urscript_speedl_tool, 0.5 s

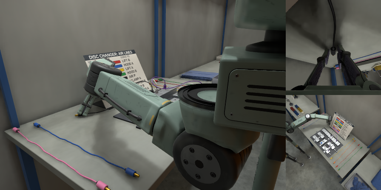R -296 337 816, -47 81 -35, 42 -14 -90, 24. Base. Camera 362, -1 31 95, 100 2 0

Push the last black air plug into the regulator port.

speedl(in_tool([-0.001, 0.000, 0.000, 0.00, 0.00, 0.00]), a=5)
rq_move(255)
set_base([0.000, 0.000, 0.000])
